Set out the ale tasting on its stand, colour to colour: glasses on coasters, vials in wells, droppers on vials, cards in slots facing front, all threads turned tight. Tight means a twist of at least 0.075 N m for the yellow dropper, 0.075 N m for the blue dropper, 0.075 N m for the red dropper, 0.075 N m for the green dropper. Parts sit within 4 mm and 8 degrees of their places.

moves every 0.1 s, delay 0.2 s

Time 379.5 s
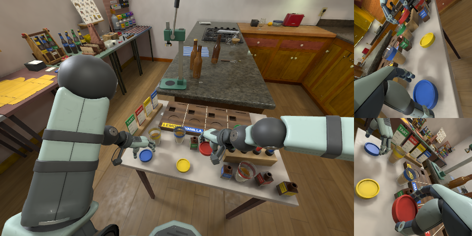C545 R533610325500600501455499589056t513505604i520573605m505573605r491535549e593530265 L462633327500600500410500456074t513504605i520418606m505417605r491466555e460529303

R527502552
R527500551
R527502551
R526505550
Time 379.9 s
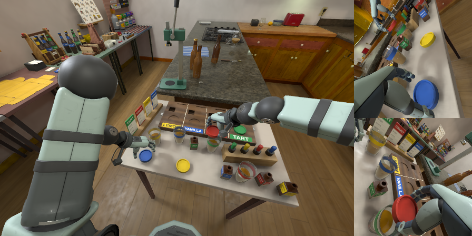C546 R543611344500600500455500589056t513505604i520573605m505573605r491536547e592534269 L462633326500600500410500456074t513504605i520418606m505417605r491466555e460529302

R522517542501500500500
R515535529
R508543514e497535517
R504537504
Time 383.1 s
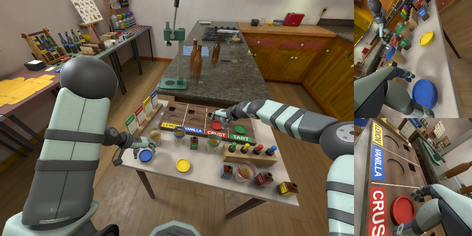C546 R556626367501600502455498589070t512498604i520581605m505581605r491534555e588548280 L462635326500600500410500456073t513504605i520418606m505418605r491466555e459531304

R507464450e527474462 Lt500491500i500509500m500505500
R507466450499500501500 Lt500500499i500502500m500505500
R507467451 Lt500497500i500498500m500501500
R507467452 Lt500491500i500501500m500504499r500500498
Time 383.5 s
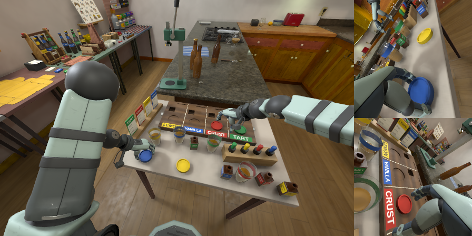C546 R558612348500600502455498589073t512496604i520582605m505582605r491534555e599537264 L462638327500600500411500455058t513497605i520426606m505426606r491466555e459533306

R506468454 Lt501484500i500504500m500505499
R505475462 Lm500506499r500500497
R504483473 Lt501485499i499507500m500509499
R502491486 Lr500500498
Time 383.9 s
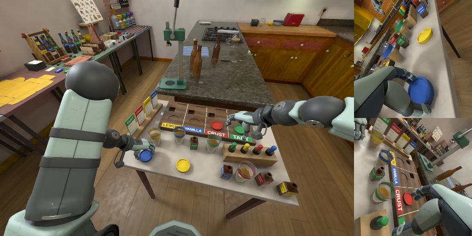C546 R561599329500600502455498589073t512496604i520582605m505582605r491534555e607531247 L462638327500600500411500455057t513495605i520425606m505426605r491466554e458533306

R500496496499500500500 Lt500486499r500500498
Lr500500498
hold
Li500507500r500500498
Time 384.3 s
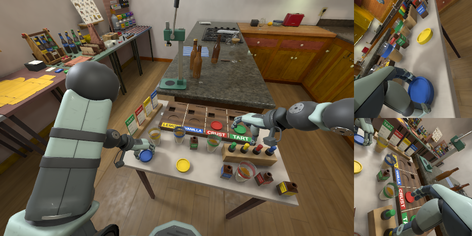C546 R562595324500600501455499589073t512496604i520582605m505582605r491534555e607530244 L462638327500600500411500455056t513495605i520426606m505426605r491466551e459533306

hold
hold
L499500499r500499498
hold
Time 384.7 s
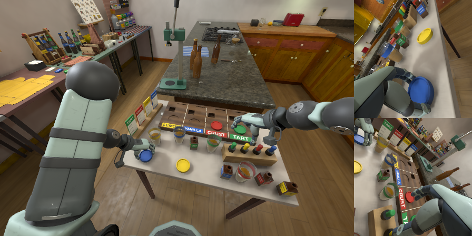C546 R562595324500600501455499589073t512496604i520582605m505582605r491534555e607530244 L462638327500600500411500455056t513495605i520426606m505426605r491466549e459533306

hold
L499490499
L500478499r500499499e508485488
L502461500e512474478
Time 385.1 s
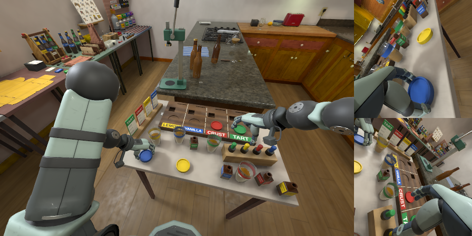C546 R562595324500600501455499589073t512496604i520582605m505582605r491534555e607530244 L462638327500600500411500455056t513495604i520426606m505427605r491465548e459532305

L504450501e514468469
L508445506e516468464
L514448510500499500500e512472463
L524458519500498500500e511479469
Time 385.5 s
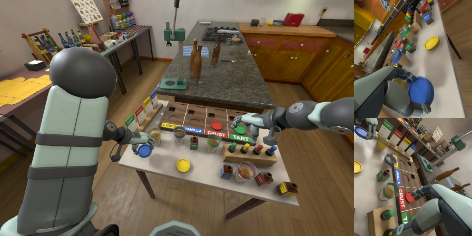C546 R562596324500600501455499589073t512496604i520582605m505582605r491534555e607530244 L463621327500600500411500455056t513495604i520426606m505427605r491464547e464520293

L534471527500497500500e515491482
L541486532500497500500e514501495
L544499534500497500500e505504504
L544504534500496500500e500507510
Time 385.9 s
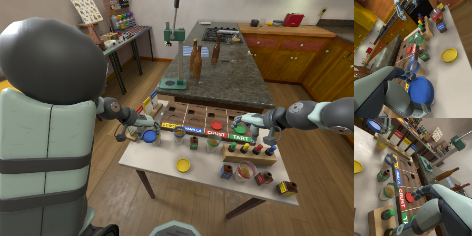C545 R562595325500600501455499589073t512496604i520582605m505582605r491534555e607530244 L475606337499600500412499452056t513495604i520426606m505427605r491464547e470515285

L544504534501496500500e500510513
L544505534501496499500e505515517
R499499498 L544505534501496499500
L544506534500496500500
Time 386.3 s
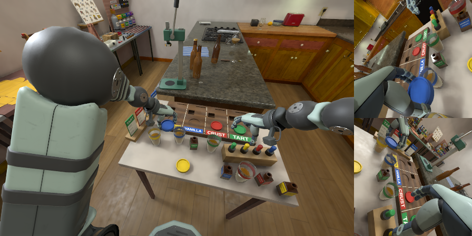C546 R562596324500600501455499589073t512496604i520582605m505582605r491534555e607530244 L491607349498600499415498448056t513495604i520426606m505427605r491464547e470517287

L544507534500496500500
L542512533501497500500
L538519531501497500500
L530532524501497500500
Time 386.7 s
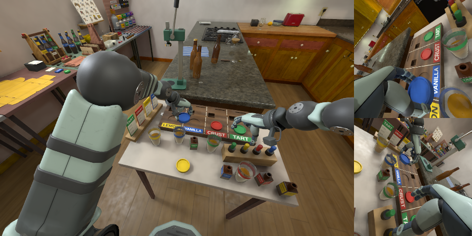C546 R562596324500600501455499589073t512496604i520582605m505582605r491534555e607530243 L512610365498600499418498443056t513495604i520426606m505427605r491464547e476530297

L520541517
L510539508
L502529502
L499515499
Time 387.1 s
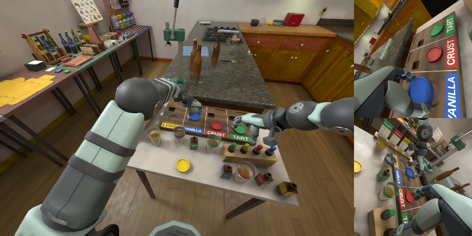C546 R562596324500600501455499589073t512496604i520582605m505582605r491534555e607530243 L524624375497600500420498440056t513495604i520426606m505427605r491464547e480545305

hold
hold
L498499499
hold
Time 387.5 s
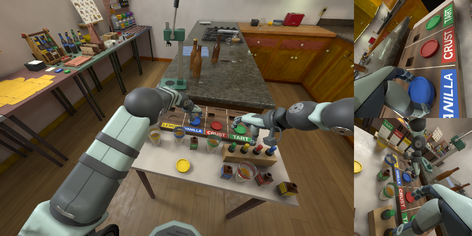C546 R562596324500600501455499589073t512496604i520582605m505582605r491534555e607530243 L525630375498600500420498441056t513495604i520426606m505427605r491464547e481547306

hold
L498499499
L498498499
hold
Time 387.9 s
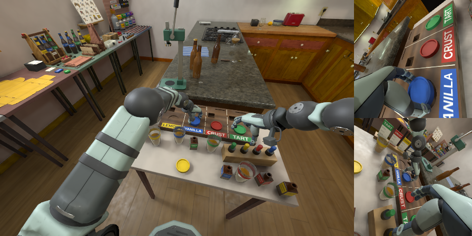C546 R562596324500600501455499589073t512496604i520582605m505582605r491534555e607530243 L524630375498600500420498441056t513495604i520426606m505427605r491464547e481547306

L498499499
hold
hold
L499502499499499500500
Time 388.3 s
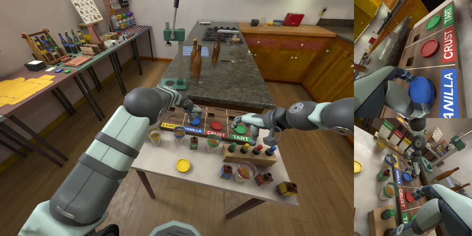C546 R562596324500600501455499589073t512496604i520582605m505582605r491534555e607530243 L524629375498600500420498441056t513495604i520426606m505427605r491464547e480547306

L499504499t501489500i499505500m500506499
L499505499t500496500i500502500m500502500
L499505499t500501500i500499500m500499500
L499504499
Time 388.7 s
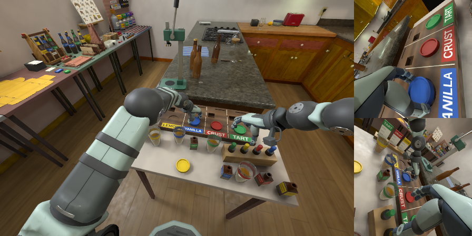C546 R562596324500600501455499589073t512496604i520582605m505582605r491534555e607530243 L524630375498600499420498440056t513495605i520426606m505427605r491464547e480548306

Li500499500m500499500
L499501499t500501500i500499500m500498500
Lt500503500i500497500m500496500
Lt500506500i500494500m500493500r500501502
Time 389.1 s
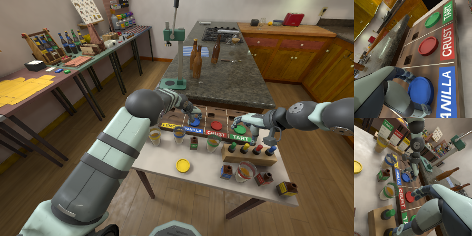C546 R562596324500600501455499589073t512496604i520582605m505582605r491534555e607530243 L524632376498600499420498440059t513497604i520424606m505425605r491464547e481549307

Li500496500m500492500r500501504
Lt500503500m500492500r500500506
L499499498m500494500r500501505
L499490498t500499500r500501505
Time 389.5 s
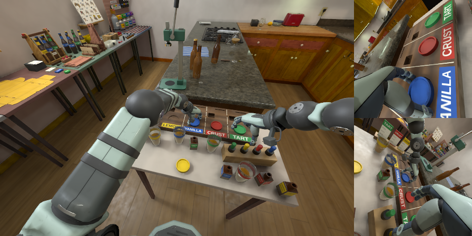C546 R562596324500600501455499589073t512496604i520582605m505582605r491534555e607530243 L524632376498600500420498440069t513502604i520420606m505422605r491465548e481549307

L499479498t500501500i500498500m500495500
L498463494500501500500m500499500
L495454487m500501500
L491457473500502499500t500501500m500503500e492459479
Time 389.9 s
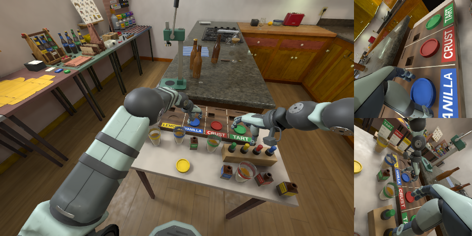C546 R562596324500600501455499589073t512496604i520582605m505582605r491534555e607530243 L524627375498600499420498440073t513503604i520419606m505415605r491466555e480544304

L487469459500503499500e486456475
L484484450500504500500e482459475
L483496446500505500500e487467475
L483502445500505500500e487473476
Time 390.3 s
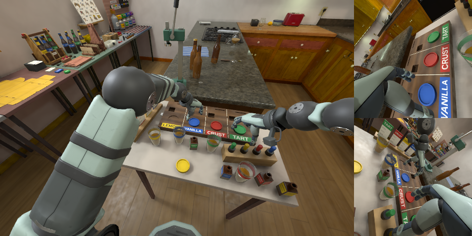C546 R562596324499600501455499589073t512496604i520582605m505582605r491534555e607530243 L521612365499600500419499442074t513504604i520418606m505417605r491466555e477530297

L484504445500505500500e486477478
L484504445500505500500
L483505445499504500500
L483510447499504500500
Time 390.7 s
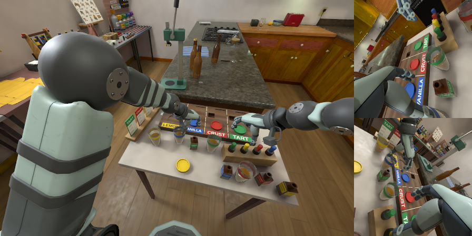C546 R562596324499600501455499589073t512496604i520582605m505582605r491534555e607530243 L515612343499600500415499448074t513504604i520418606m505417605r491466555e471517286

L485518450499504500500
L488532461500503500500
L491541474500502500500
L495539486
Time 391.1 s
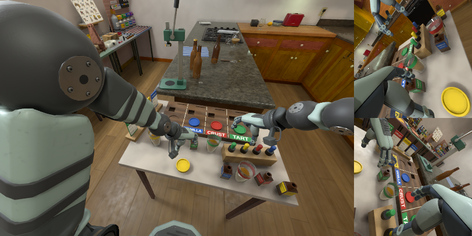C545 R562596324500600501455499589073t512496604i520582605m505582605r491534555e607530244 L508617322499600500412500453074t513504604i520418606m505417605r491466555e469511279

L497529495
L498515498
hold
hold
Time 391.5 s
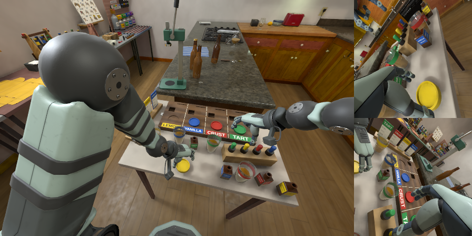C546 R562596324500600501455499589073t512496604i520582605m505582605r491534555e607530243 L506633314499600500411499454074t513504604i520418606m505417605r491466555e473520289

hold
hold
hold
L500500500
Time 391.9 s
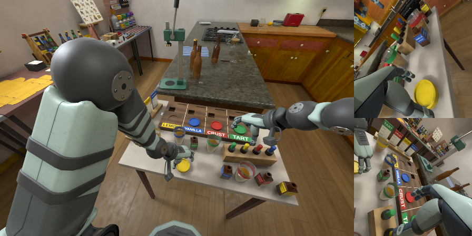C545 R562596324500600501455499589073t512496604i520582605m505582605r491534555e607530244 L506633315499600500411500454074t513504604i520418606m505417605r491466555e473520289

L500500500
hold
hold
L499505499
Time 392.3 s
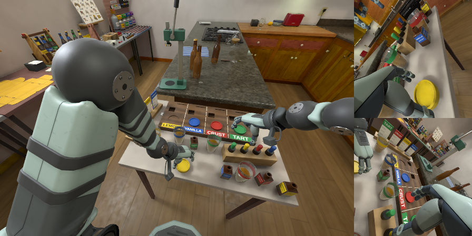C546 R562596324500600501455499589073t512496604i520582605m505582605r491534555e607530244 L506633315499600500411499454074t513504604i520418606m505417605r491466555e473520289

L499511499t500498500i500501500m500502500
L499513499500501500500t500494500i500504500m500506500
L499511499t500491500i500507500m500509500
L499506499t500490500i500510500
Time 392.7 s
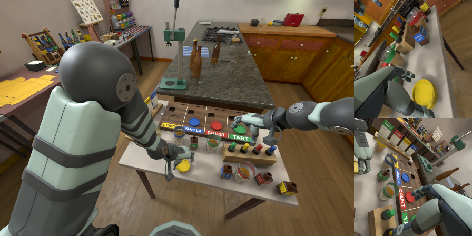C545 R562596324500600501455499589073t512496604i520582605m505582605r491534555e607530244 L506636315499600500411499454072t513503604i520418606m505418605r491466555e474523292

Lt500495500i500503500m500505501
Lt499500500i500499500m500500501
Lt500494500i499500500m500503500
Lt500489500i499504500m500505499r500500498
